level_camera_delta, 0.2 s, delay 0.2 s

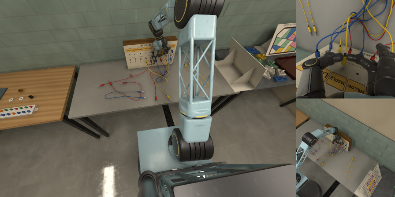R 134 617 853, 28 95 12, -91 31 -27, 7, tips 0 -18 157, 30 98 175, 0 12 159, -30 95 176. Base. Camera 781, 0 85 53, 100 0 0

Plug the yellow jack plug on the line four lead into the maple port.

R499500510500500500493t500512494i500500500m500482489r500500500 B500500500
